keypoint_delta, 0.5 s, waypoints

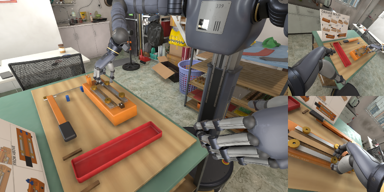R -193 341 672, 1 100 0, -87 1 -49, 28, tips 15 25 124, 24 69 125, 6 68 125, -10 40 66, -21 39 59. L 148 186 214, -19 57 80, 92 -18 34, 96, tips 15 12 123, 21 -106 124, 4 -106 125, -13 -107 122, -28 -104 102. Base. Camera 441, -2 54 84, 100 3 0

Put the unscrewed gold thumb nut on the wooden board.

R500501499498500450500500549t500500500i500500500m500500500r500500500l500500499 L500500499 B500500500
